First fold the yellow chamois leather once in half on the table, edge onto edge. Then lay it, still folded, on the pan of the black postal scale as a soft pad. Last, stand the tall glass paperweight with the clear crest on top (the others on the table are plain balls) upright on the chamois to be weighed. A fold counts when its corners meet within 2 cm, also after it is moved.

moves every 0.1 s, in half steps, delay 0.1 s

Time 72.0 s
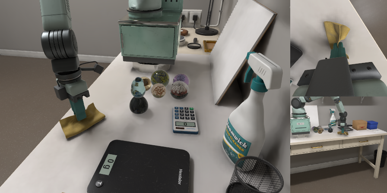C533 R446597373505600494429507570003e440475427

hold
hold
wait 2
R504470495501496498500
R511442487501492498500e500470517
R520432482502490501500e507466514
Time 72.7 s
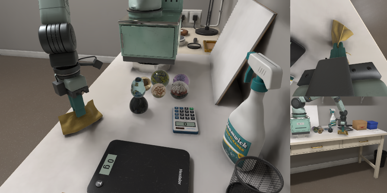C533 R447592372505600495428508569004e440473428

R528434477500488500500e514470508
R542448465499486497500e519482497
R560462453499482497500e522498483
R571478446499480497500
R574492443498482495500
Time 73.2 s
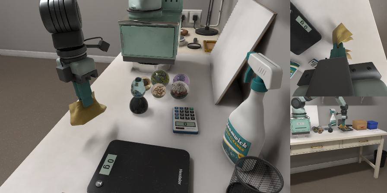C533 R459578363507600495419508558004e444467429

R577500442498482495500
R577502440498482495500
R577500442498482495500
R577500442498482495500e535540460
R577500442496482494500e537544461
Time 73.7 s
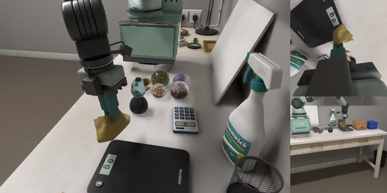C533 R480577346513599496411513543004e453475417

R575500441495482496500e543544461
R577500440497482497500
R574504443498482495500
R570508448498484495500
R561512455498488495500
